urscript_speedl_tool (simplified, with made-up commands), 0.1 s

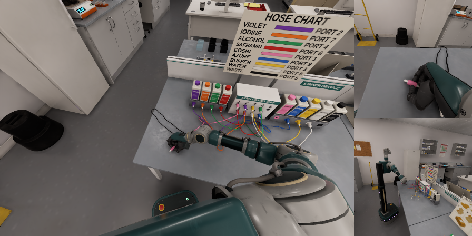R -25 699 256, -29 89 -35, -75 1 66, 2, tips 18 34 106, 19 58 107, 6 43 73, -10 40 65, -21 39 59. Base. Head -15 56. Camera 1515, 0 83 56, 100 0 0

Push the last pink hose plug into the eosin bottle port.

speedl(in_tool([0.011, 0.005, -0.029, 0.00, 0.00, 0.00]), a=5)
rq_move(254)
set_thumb([0.001, 0.015, -0.005])
set_index([0.001, -0.016, -0.006])
set_middle([0.000, 0.000, -0.012])
set_ring([0.000, 0.000, -0.011])
set_little([0.010, 0.000, -0.014])
set_base([0.000, 0.000, 0.00])
set_head([0.00, 0.00])
